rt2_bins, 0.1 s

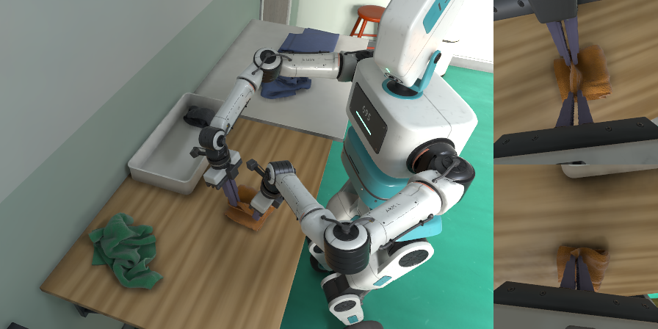R 492 -48 823, -24 11 -96, -68 -73 8, 5. L 428 17 822, 13 -24 -96, -70 -71 9, 9. Base. Camera 623 746 1788, -15 -70 -70, -98 18 3

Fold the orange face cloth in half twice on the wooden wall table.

0 122 122 138 130 126 127 255 122 122 139 131 126 129 240 128 128 128
